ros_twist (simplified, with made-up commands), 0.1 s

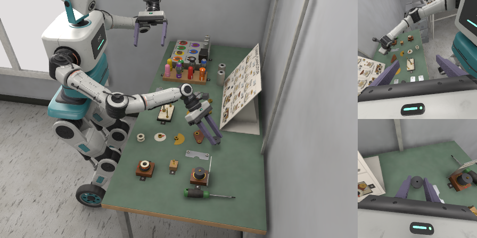R 724 -327 57, 60 -39 -70, -54 -84 0, 42. L 373 62 305, -1 -81 -59, -99 10 -11, 128. Base. Camera 631 -1267 1014, -6 74 -67, 100 9 1

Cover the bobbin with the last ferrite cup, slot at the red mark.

right_twist: {linear: {x: -0.171, y: -0.093, z: 0.155}, angular: {x: 0.02, y: -0.02, z: 0.75}}
right_gripper: {position: 0.036}
left_twist: {linear: {x: 0.000, y: 0.000, z: 0.000}, angular: {x: 0.00, y: 0.00, z: 0.00}}
left_gripper: {position: 0.128}
cmd_vel: {linear: {x: 0.000, y: 0.000}, angular: {z: 0.00}}
